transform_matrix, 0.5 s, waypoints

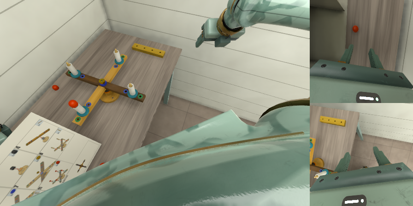R 412 -380 317, 47 -17 -86, -35 -94 -1, 68. L 367 467 133, -27 36 -89, 79 62 1, 46. Base. Camera 99 -25 638, 43 -18 -89, -39 -92 0
right matrix: 0.809 -0.347 0.474 0.412 -0.303 -0.938 -0.170 -0.380 0.503 -0.006 -0.864 0.317; gripper: 0.068
left matrix: -0.553 0.788 -0.271 0.367 0.703 0.616 0.355 0.467 0.447 0.006 -0.895 0.133; gripper: 0.046
base: 0.000 0.000 0.000

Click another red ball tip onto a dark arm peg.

right matrix: 0.809 -0.347 0.474 0.412 -0.303 -0.938 -0.171 -0.380 0.503 -0.005 -0.864 0.317
left matrix: -0.784 0.423 -0.453 0.287 0.363 0.906 0.218 0.522 0.503 0.006 -0.864 0.058
